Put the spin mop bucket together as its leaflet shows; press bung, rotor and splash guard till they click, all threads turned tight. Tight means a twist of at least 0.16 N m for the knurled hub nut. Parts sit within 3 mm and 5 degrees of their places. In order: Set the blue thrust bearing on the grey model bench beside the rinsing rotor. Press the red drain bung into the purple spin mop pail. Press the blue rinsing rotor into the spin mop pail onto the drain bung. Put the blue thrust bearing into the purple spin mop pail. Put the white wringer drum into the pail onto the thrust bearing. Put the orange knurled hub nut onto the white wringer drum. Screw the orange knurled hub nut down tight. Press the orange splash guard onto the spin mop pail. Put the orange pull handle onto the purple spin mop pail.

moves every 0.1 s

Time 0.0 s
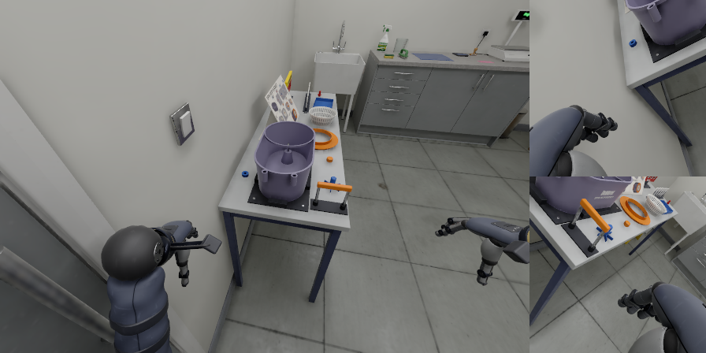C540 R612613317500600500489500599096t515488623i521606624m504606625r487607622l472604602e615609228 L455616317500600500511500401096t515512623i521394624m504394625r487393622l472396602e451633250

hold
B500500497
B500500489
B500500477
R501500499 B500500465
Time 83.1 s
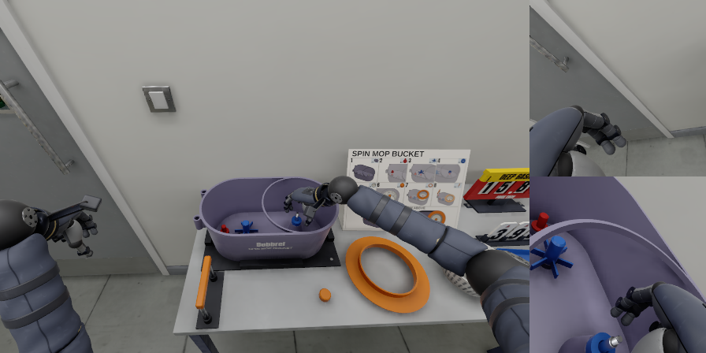C540 R527640368497600503435496576064t515509624i525589625m507588625r490540566l479539560e603594294 L394611324500600500549500413047t515484624i524422625m506422625r490460566l479462559e420627258

R508460501500508499500i498492500m499494500e508483504
R518456502499512500500t500506500i499489500m500491500e512480502
R530461506499514500500m500494500
R539470508499514500500m500497500
R545477508499514500500
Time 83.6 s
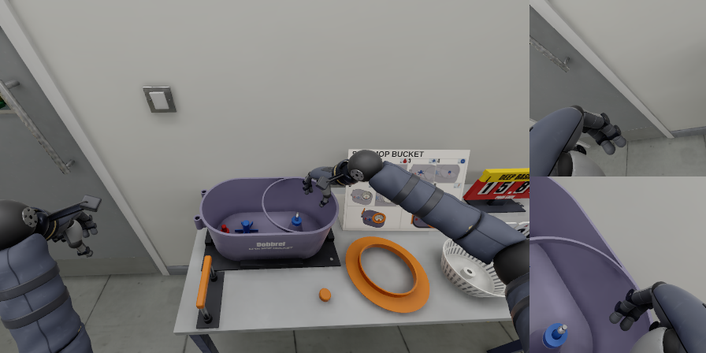C540 R542620371498600503454497589047t515516624i524578625m506578625r490540566l479539560e610585293 L394611324500600500549500413047t515484624i524422625m506422625r490460566l479462559e420627259

R547482509499514500500
R547489509500513499500
R545496509500512499500
R534506507499510500500
R520511504499507500500
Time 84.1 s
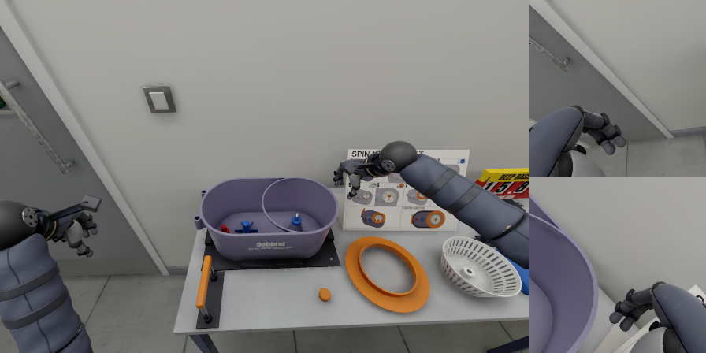C540 R563618376498600502474498597047t515516624i524578625m506578625r490540566l479539560e618580287 L394611324500600500549500413047t515484624i524422625m506422625r490460566l479462559e420627259

R508509501500504499500
hold
hold
hold
B500500498
B500500490
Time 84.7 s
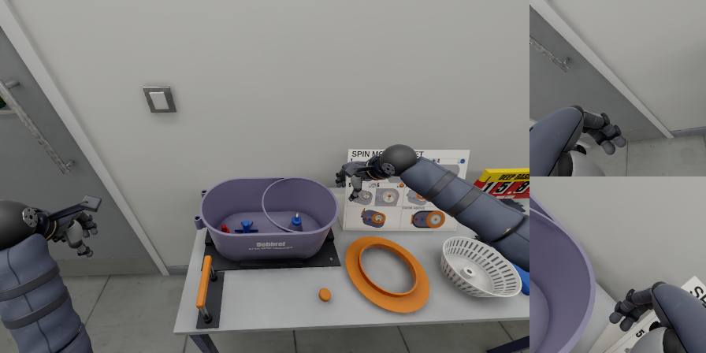C540 R565619376499600502477498597047t515516624i524578625m506578625r490540566l479539560e618581286 L394611324500600500549500413047t515484624i524422625m506422625r490460566l479462559e420627259

B500500475
R502500500 L501500500 B500500458
L503499501 B500500444
R503500499 B500500436
B500500432
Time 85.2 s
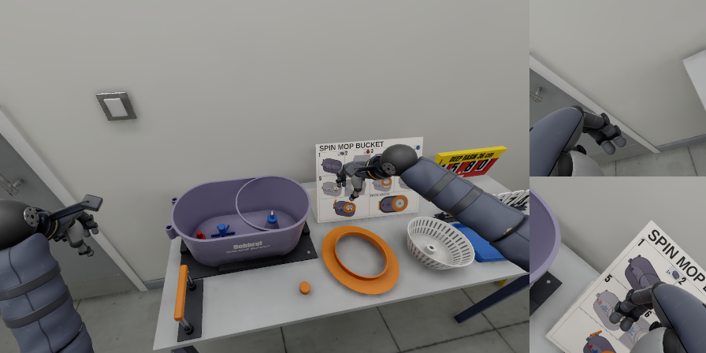C540 R565619376500600502476498597047t515516624i524578625m506578625r490540566l479539560e618580286 L394611324500600500549500413047t515484624i524422625m506422625r490460566l479462559e420627259

B500500432
B500500437
R500500500 B500500446
B500500459
R499500500 B500500474
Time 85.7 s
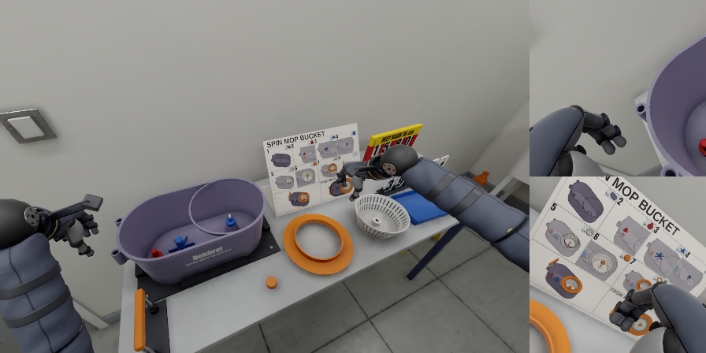C540 R565619376499600502476498597047t515516624i524578625m506578625r490540566l479539560e618580286 L394611324500600500549500413047t515484624i524422625m506422625r490460566l479462559e420627259

L498501499
R496499501 L497501498
R497500501
hold
hold
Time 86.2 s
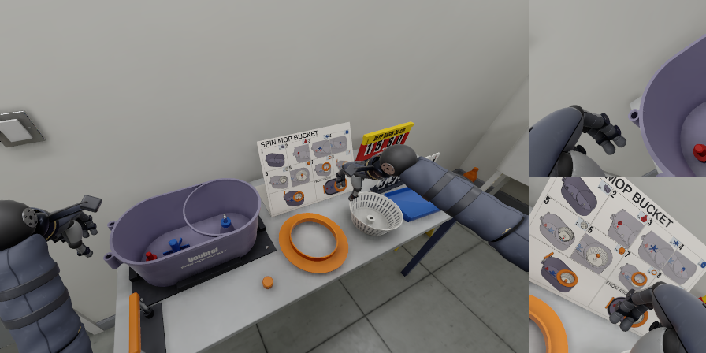C540 R565619376499600502476498597047t515516624i524578625m506578625r490540566l479539560e618581287 L394612324500600500549500413047t515484624i524422625m506422625r490460566l479462559e420627259

hold
hold
hold
R509508502500504500500
R521517504500509500500t500508499i499496500m500496499r500500499l500500499
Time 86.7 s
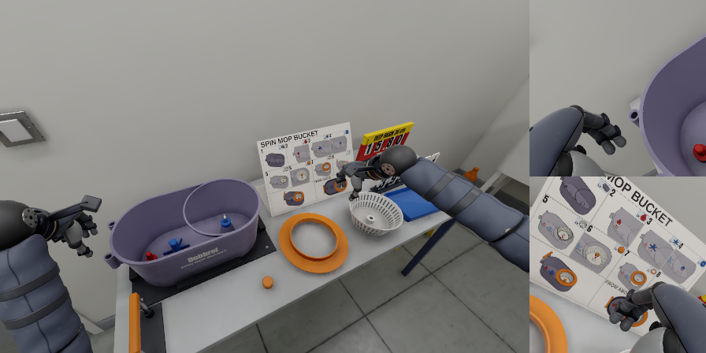C540 R566620376500600502479498598047t515516624i524578625m506578625r490540566l479539560e618581286 L394612324500600500549500413047t515484624i524422625m506422625r490460566l479462559e420627259

R532524507499513500500t500502500i500498500m500498500r500500501l501500500
R540528508499515500500t500510499i499495500m500495499r500500499l500500499
R542531509500516500500t500498501i500500501m500501501r500500501l501500500
R542531509500516500500i500501500
R541530508499516500500
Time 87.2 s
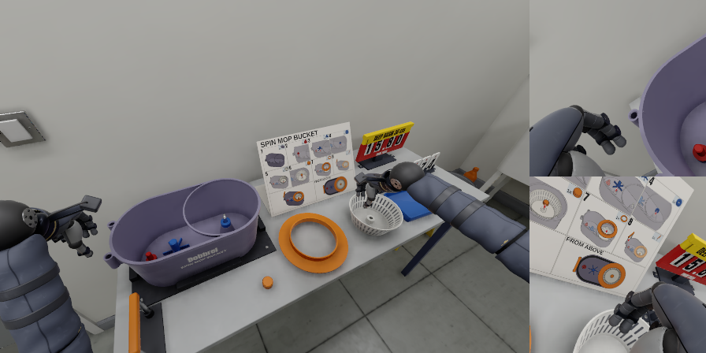C540 R586636381499600501506499600040t515520624i523575626m506575625r490540566l479539559e619584282 L394611324500600500549500413047t515484624i524422625m506422625r490460566l479462559e420627259

R540528508499516499500
R533522507500513499500t500499500
R522515505500509500500
R511507502
hold
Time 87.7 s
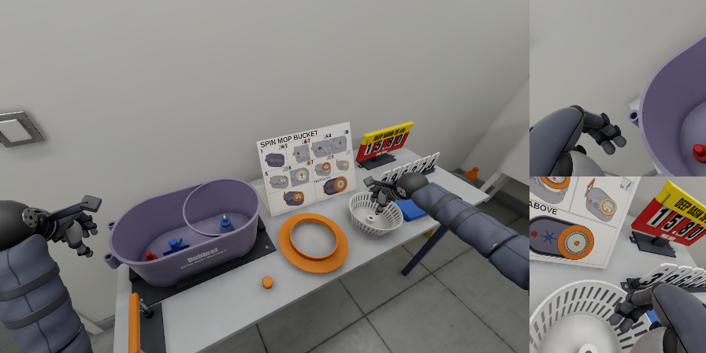C540 R601646384499600500526501597043t515518625i523576625m506576626r490540566l479539559e617587283 L394611324500600500549500413047t515484624i524422625m506422625r490460566l479462559e420627259

R500500500
hold
R500502500
R500510499
R500521499
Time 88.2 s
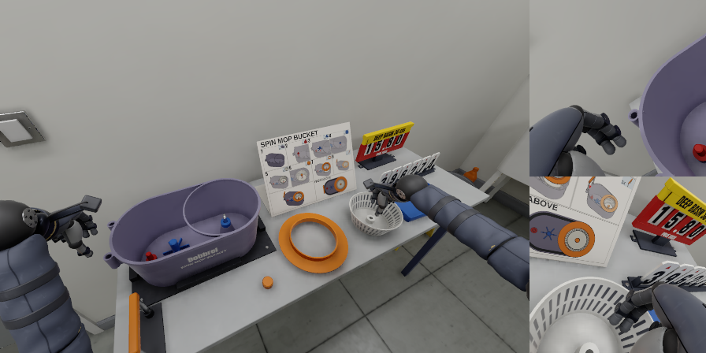C540 R601649384500600500526500597043t515518625i523576625m506576626r490540566l479539559e617588283 L394611324500600500549500413047t515484624i524422625m506422625r490460566l479462559e420627259

R500529499501501499500
R500532500e492510502
R500528500500500500500
R499521500
R500512499
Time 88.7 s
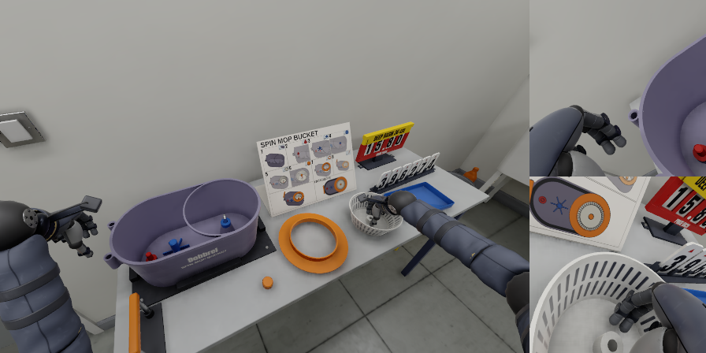C540 R601663383500600500526500597043t515518625i523576625m506576626r490540566l479539559e613593284 L394612324500600500549500413047t515484624i524422625m506422625r490460566l479462559e420627259

hold
R500500500
hold
Rt500505500i500496501m500495500
Rt500506500m500494500
Ri500495500m500494500
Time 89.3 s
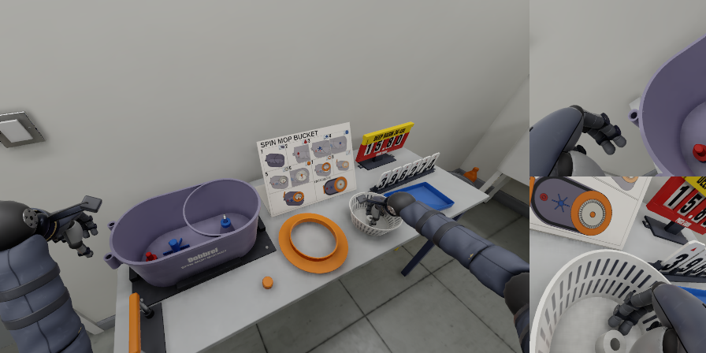C540 R601664383500600500526500597034t515523625i523573626m506571626r490540566l479539559e613594284 L394612324500600500549500413047t515484624i524422625m506422625r490460566l479462559e420627259

Rt500505500i500493500m500494500
Rt500505500i500493500m500494500
Rt500505500i500494500m500494500
Rt500505500i500493500m500494500
Rt500504499i500496499m500498499
Rt500510497i499495498m500496498r500500498l500500499
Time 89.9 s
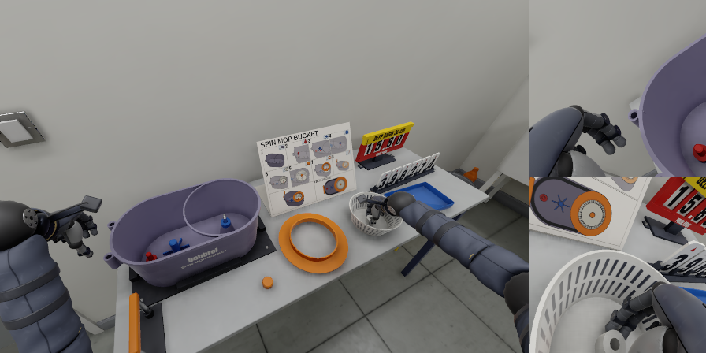C540 R601664384500600500526500597024t515526625i524565626m506565626r490540566l479539559e613594284 L394612324500600500549500413047t515484624i524422625m506422625r490460566l479462559e420627259

Rt501517495i499493497m500494497r500500497l500500497
R500498500t502518495i499492498m500493497
R499487500500499500500i499491498m499492497r500500497
R495475500500498500500r500500497l501500498
R481468498500495500500i498490497l501501498
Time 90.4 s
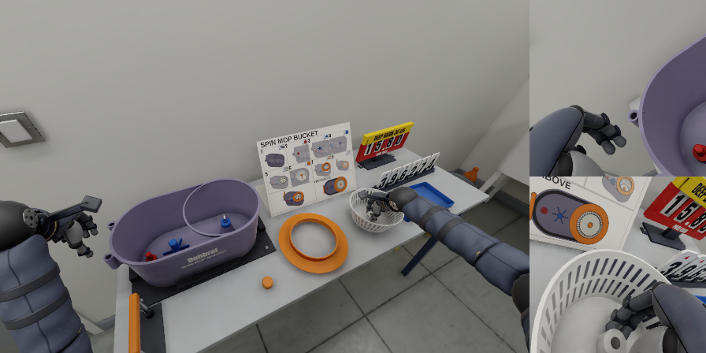C540 R599657383500600500524500597022t515528624i524565626m506564625r490540562l479539556e614592283 L394612324500600500549500413047t515484624i524422625m506422625r490460566l479462559e420627259

R467468495500491500500m500492497r500500497l500501498
R458471495500490500500l500500498
R454474495500490500500r500501497l500500498
R452477494500490500500
R452478494500490500500m500493497r500501498l500501498e495497510
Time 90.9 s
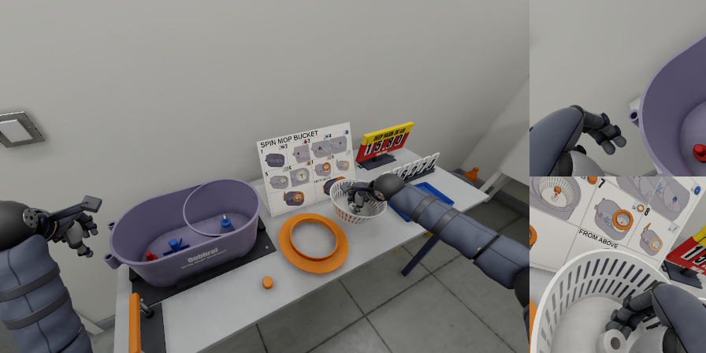C540 R576643380500600501506499600022t515528624i524565626m506564625r490541558l479540553e615590285 L394612324500600500549500413047t515484624i524422625m506422625r490460566l479462559e420627259

R452478494500490500500
R452478494499489500500r500501498
R452478494499489500500
R452478495500490501500r499501499l500501499
R452478494500490501500
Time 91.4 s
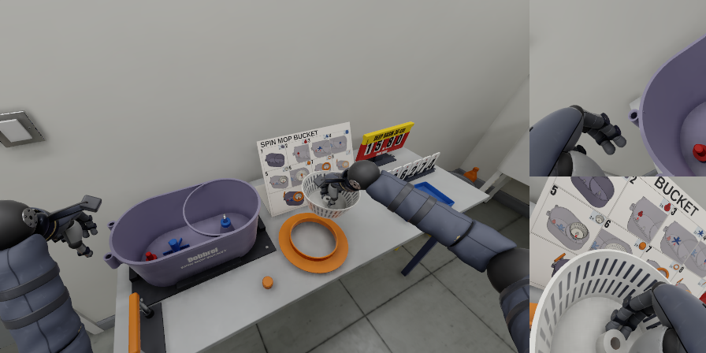C540 R550631377500600501486499599022t515528625i524565626m506564625r490542556l478541551e609589292 L394611324500600500549500413047t515484624i524422625m506422625r490460566l479462559e420627259

R452478494500490500500
R452478494500490500500
R452479494500490500500e478495521
R452479494500490500500
R451479494500490500500
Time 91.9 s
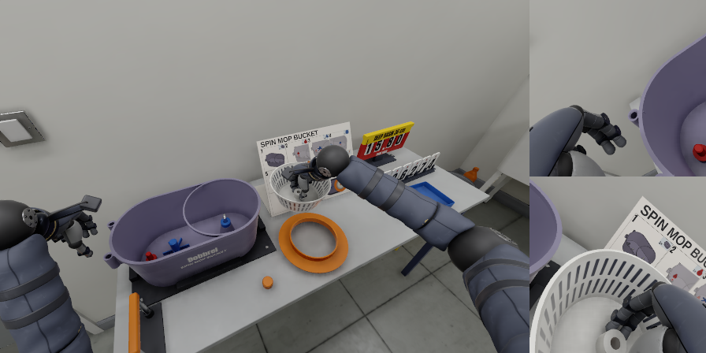C540 R524619374500600501468499595022t515528625i524565626m506564625r490542556l478542551e597588303 L394611324500600500549500413047t515484624i524422625m506422625r490460566l479462559e420627259

R451482494499489501500
R451483494499489501500
R450484494500490500500
R449487494501490500500
R448491494500490500500
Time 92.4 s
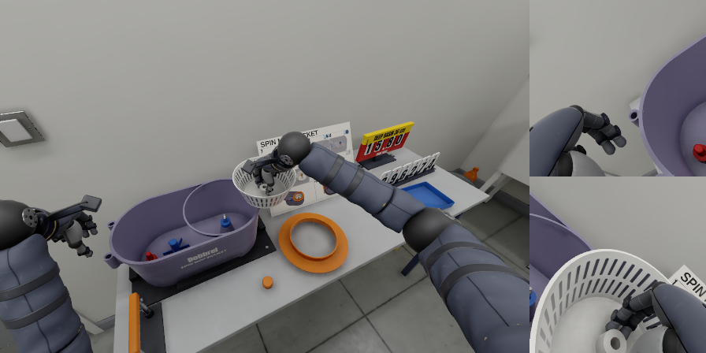C540 R496611371500600500450500586022t515528625i524565626m506564625r490542556l478542551e579586313 L394611324500600500549500413047t515484624i524422625m506422625r490460566l479462559e420627259

R448494493500490500500e463493513
R448500493500490501500
R450508494501490501500
R455519494500490500500
R463527495500491500500
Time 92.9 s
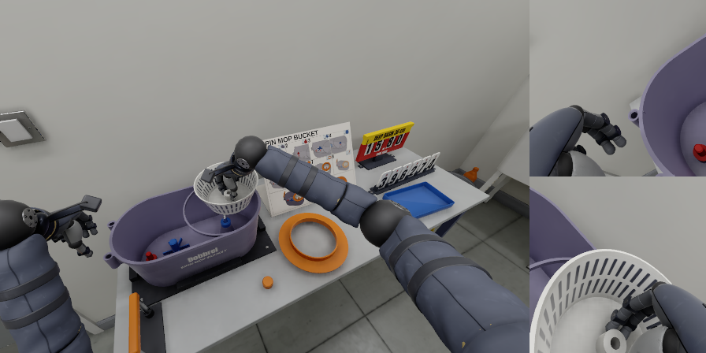C540 R470616368500600500434500575022t515528625i524565626m506564625r490542556l478542551e559585317 L394611324500600500549500413047t515484624i524422625m506422625r490460566l479462559e420627259

R477528497501493501500
R490525499501494501500
R498514500
hold
hold
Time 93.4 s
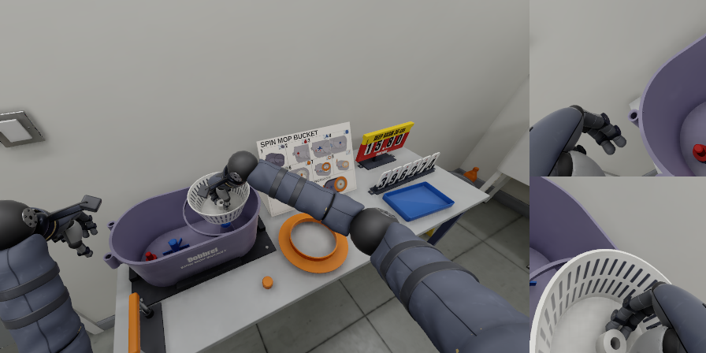C540 R465624367500600501429499571022t515528625i524565626m506564625r490542556l478542551e554589315 L394611324500600500549500413047t515484624i524422625m506422625r490460566l479462559e420627259

hold
R501511499
R502522499499500501500
R502522499
R501515499
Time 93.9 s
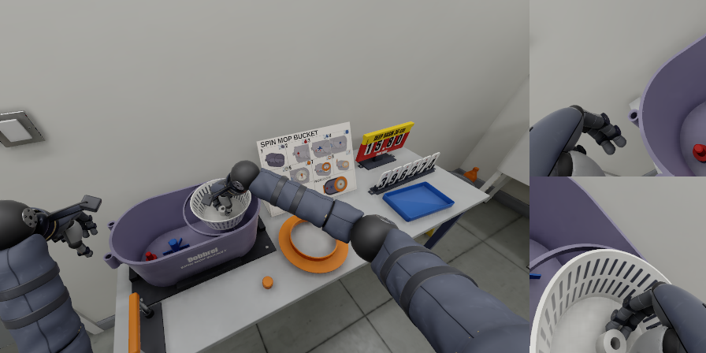C540 R466632367499600500429499571022t515528625i524565626m506564625r490542556l478542551e555593313 L394611324500600500549500413047t515484624i524422625m506422625r490460566l479462559e420627259

R500512499
R500513500
R500516500
R500518500e499504498
R500516500
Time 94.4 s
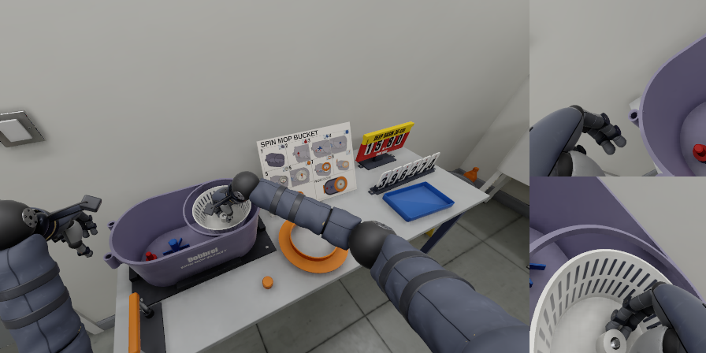C540 R466641367499600500429500571022t515528625i524565626m506564625r490542556l478542551e554596312 L394611324500600500549500413047t515484624i524422625m506422625r490460566l479462559e420627259

R500512499
R500506499
hold
hold
hold
Rt501509498i499495499m500497499 L508495500t500497500i500502500m500501500
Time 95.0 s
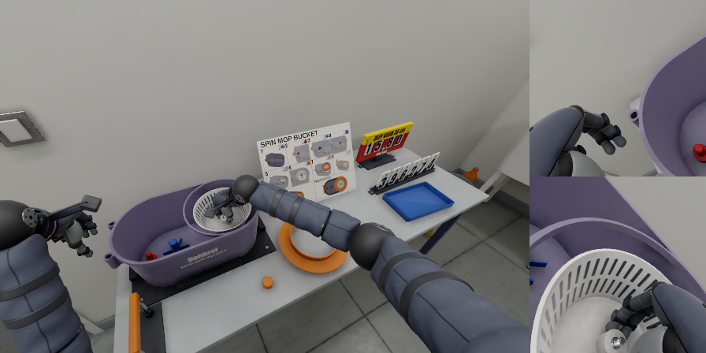C540 R466642367498600500429499571022t515528624i524565626m506564625r490542556l478542551e554597311 L394611324500600500549500413047t515484624i524422625m506422625r490460566l479462559e420627259

R500501499500501499500t500501500i500500501m500500501 L516489501501501500500t500491499i499505499m500504499r500500498l500499499e470492491
R501500500t500499500i500502500m500502500 L527489501501502500500t500497500i500502500m500502500r500500499l500499500e443484480
R500500500500502500500t500497500i500502500m500503500 L539495499499503500500t500502500r500500501e439476482
R500493500t500496499i500504499m500504499 L549498499499503499500m500499501r500500501e449471494
R501480500t500493500i500508500m500508500r500499502l500499501 L553500500500503499500i500499500e460469505
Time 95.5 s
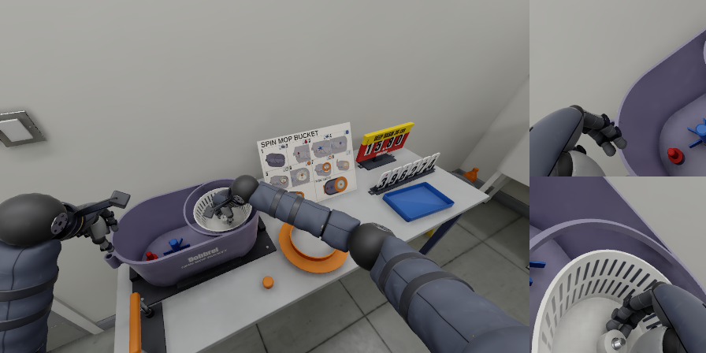C540 R466641367499600500431499572028t515524624i524568626m506567625r490542556l478542551e555596312 L411608324499600500545500411042t515482624i524424625m506424625r490460566l478461559e398618254

R505466501500502500500t500493500i500509500m500508500r501497503l501497503 L554502500500503499500e470469515
R511457500499505500500i500506500r500499506l500499504 L553504499500503499500e479469524
R521457500500506500500l500499503 L552506499500503499500e487469530
R534464501500507499500r500499504l500501504 L552507499500503499500e496470535
R545475502499508499500r500500502l501499504 L553507500500503499500e504471539
